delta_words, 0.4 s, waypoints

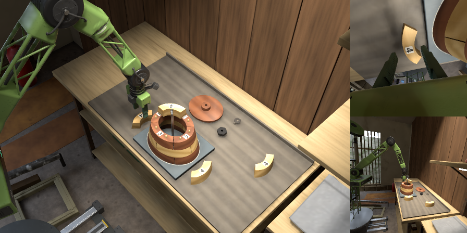R -178 1296 1112, 0 100 0, 65 0 -76, 58. Base. Camera 1372, -2 77 64, 100 2 0

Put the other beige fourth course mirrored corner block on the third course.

R down 46 tipaway 0 B500500500
